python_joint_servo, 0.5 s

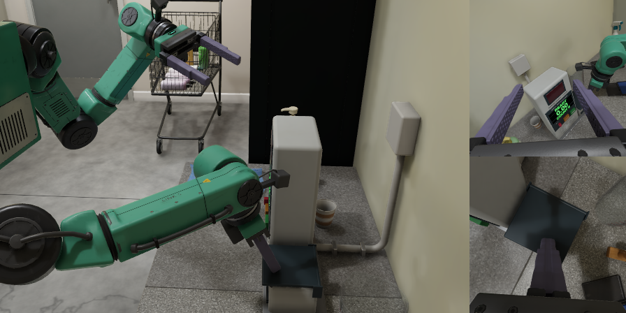R joints 56 -1 -53 55 -144 71 13, 552 94 88, 37 20 -91, 50 -87 1, 0. L joints -9 28 53 128 -93 78 -45, 412 291 378, 87 -42 -26, -48 -85 -22, 80. Torso joints 740. Camera 612 -538 638, -18 87 -47, 98 20 0
right.servo_j([0.975, -0.017, -0.929, 0.958, -2.517, 1.243, 0.221])
right.gripper.move(0.000)
left.servo_j([-0.158, 0.483, 0.928, 2.226, -1.622, 1.366, -0.782])
left.gripper.move(0.080)
torso.move(0.740)

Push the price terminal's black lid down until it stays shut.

right.servo_j([0.969, -0.046, -0.932, 0.878, -2.515, 1.214, 0.194])
left.servo_j([-0.148, 0.498, 0.917, 2.209, -1.626, 1.363, -0.778])
torso.move(0.738)
